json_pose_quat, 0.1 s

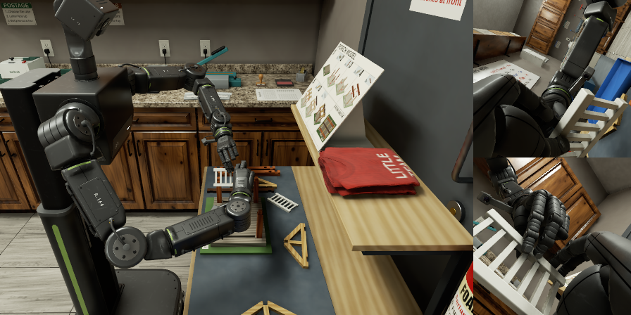R 503 -36 231, 16 84 -52, -2 53 85, 59, tips 14 5 104, 18 77 105, 3 77 106, -8 34 56, -18 33 50. L 463 -12 250, 35 -54 -77, 13 84 -53, 5, tips 13 -31 104, 18 -48 107, 4 -48 105, -8 -34 55, -18 -33 50. Base. Camera 481 -918 812, 0 87 -50, 100 0 0
{"right": {"position": [0.503, -0.036, 0.231], "rotation": [0.075, 0.030, 0.871, 0.484], "gripper": 0.059, "thumb": [0.014, 0.005, 0.104], "index": [0.018, 0.077, 0.105], "middle": [0.003, 0.077, 0.106], "ring": [-0.008, 0.034, 0.056], "little": [-0.018, 0.033, 0.050]}, "left": {"position": [0.463, -0.012, 0.250], "rotation": [0.191, 0.010, 0.940, -0.283], "gripper": 0.005, "thumb": [0.013, -0.031, 0.104], "index": [0.018, -0.048, 0.107], "middle": [0.004, -0.048, 0.105], "ring": [-0.008, -0.034, 0.055], "little": [-0.018, -0.033, 0.050]}, "base": [0.000, 0.000, 0.000]}

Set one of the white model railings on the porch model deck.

{"right": {"position": [0.502, -0.036, 0.231], "gripper": 0.063, "thumb": [0.014, 0.003, 0.104], "index": [0.018, 0.079, 0.105], "middle": [0.003, 0.080, 0.106], "ring": [-0.008, 0.034, 0.055]}, "left": {"position": [0.462, -0.012, 0.250], "gripper": 0.000, "thumb": [0.014, -0.045, 0.099], "index": [0.017, -0.041, 0.105], "middle": [0.004, -0.042, 0.102]}}
